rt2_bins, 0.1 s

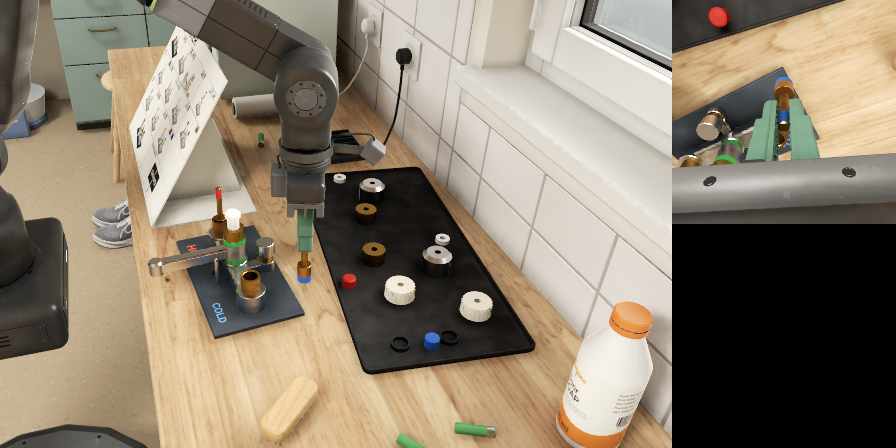R 513 -220 146, 0 0 -100, -29 -96 0, 8. Base. Camera 299 -918 670, 29 78 -56, 95 -32 4

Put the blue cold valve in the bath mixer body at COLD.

0 115 135 130 128 128 128 255 128 128 128
